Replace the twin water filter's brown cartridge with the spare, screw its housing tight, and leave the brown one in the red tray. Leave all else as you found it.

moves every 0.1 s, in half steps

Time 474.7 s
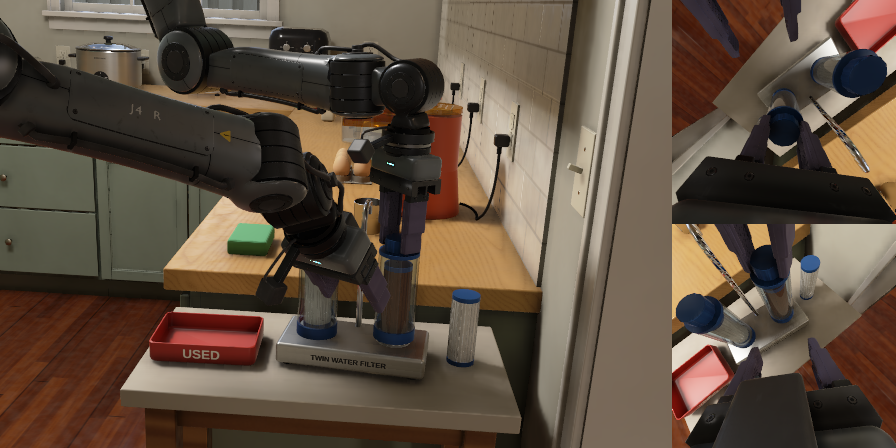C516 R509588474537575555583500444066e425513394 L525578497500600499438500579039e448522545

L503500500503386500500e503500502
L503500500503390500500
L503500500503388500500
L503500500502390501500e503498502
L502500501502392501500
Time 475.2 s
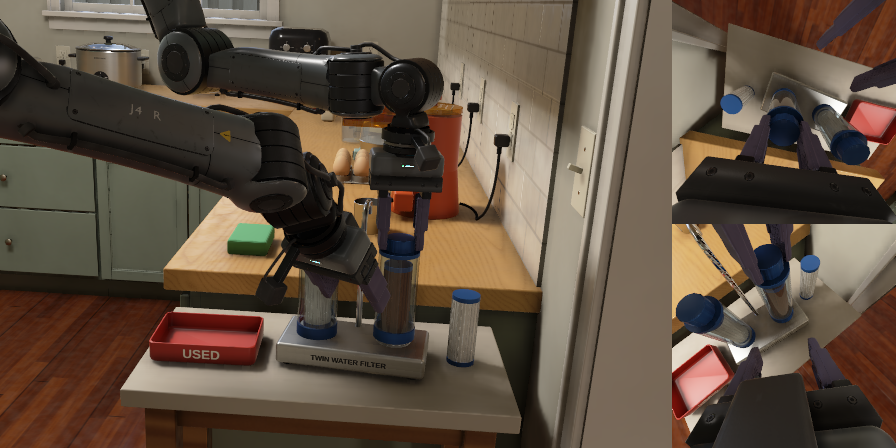C516 R509587474537575555583500444066e425514394 L525578497500600499401500489039e448522545

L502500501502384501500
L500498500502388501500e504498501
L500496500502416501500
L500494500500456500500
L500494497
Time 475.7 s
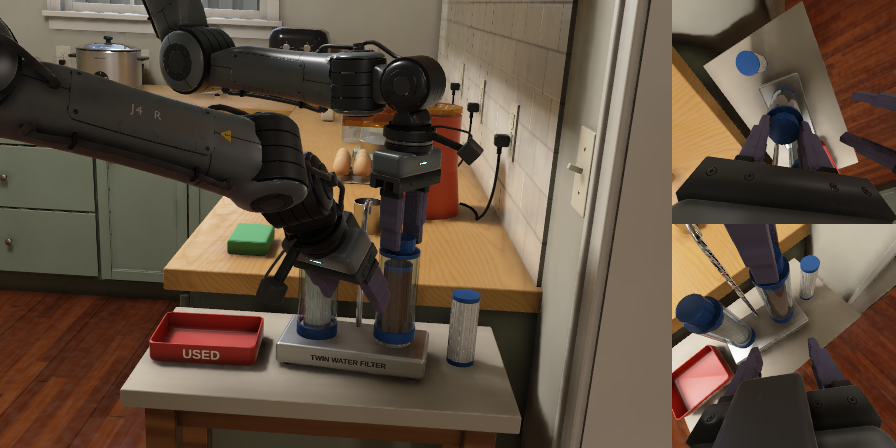C516 R509587474537575555583500444066e425514394 L525577497500600500433500426040e448522545

L498496499
hold
hold
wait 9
L500496500
L499470502498506499500
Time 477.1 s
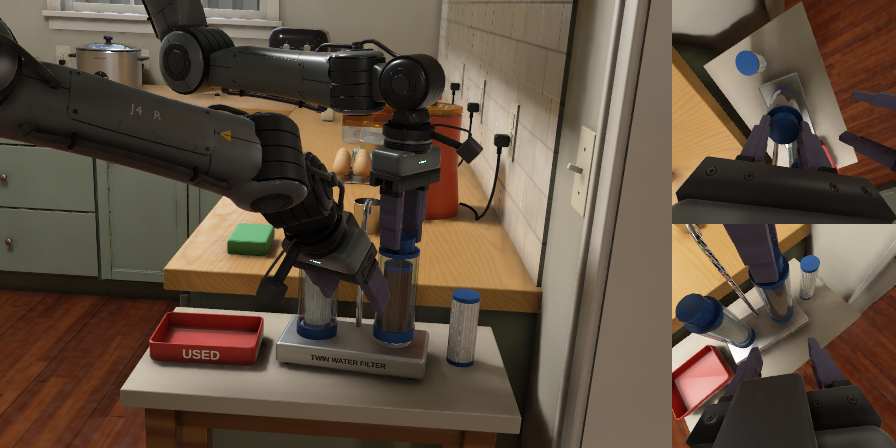C516 R509587474537575555583500444066e425514394 L525576497500600500433500426039e448522545

L498444503498512496500
L492430507496510492500
R502500501 L484426510493506487500
R508502509 L476428514489504481500e469520539
R518506519 L474430513487502477500e468520546
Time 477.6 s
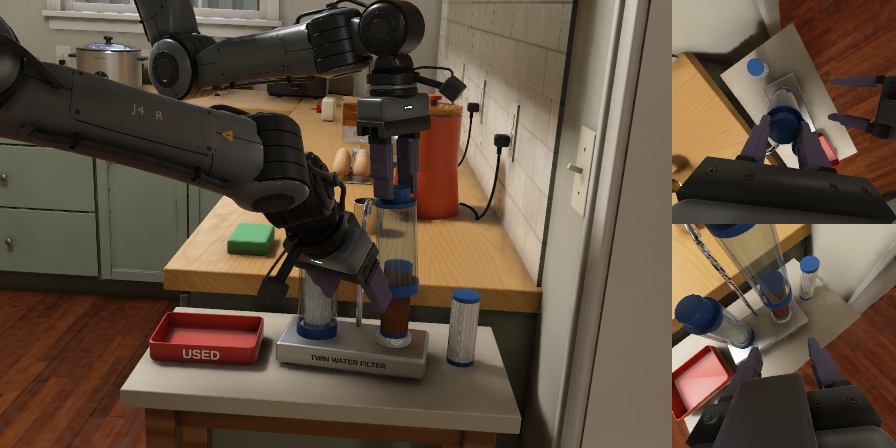C516 R510588475537575555583500444066e425514395 L521558499511599494428503431039e442525551

R530510536 L482428506487500477500e474514536
R537512550 L497428498486500479500e485508522
R541512561 L525440484486500479500
R540514562 L551456474488500480500
R534516557 L572464470488500480500
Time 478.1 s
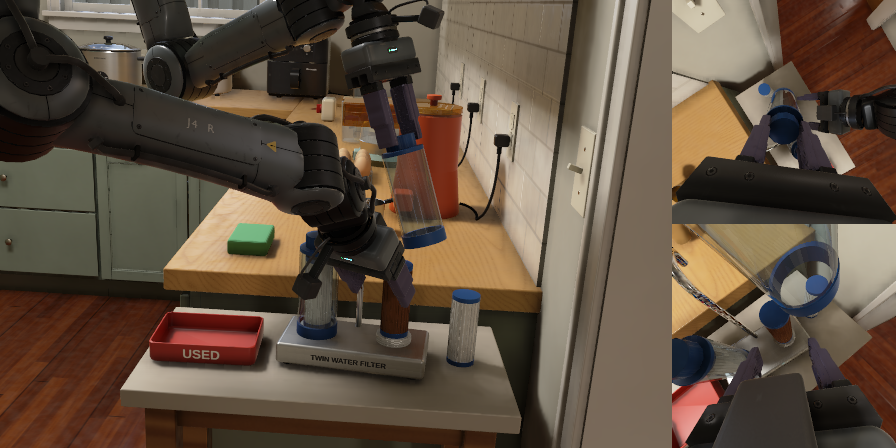C516 R520591489537575555583500444066e435518408 L525541497531593482429510431039e441527554

R530516549 L582466473489500479500
R526514541 L577460480489500479500
R521512535 L571450485488500480500
R514508524 L551458490491500485500
R509504512 L532472492495500491500
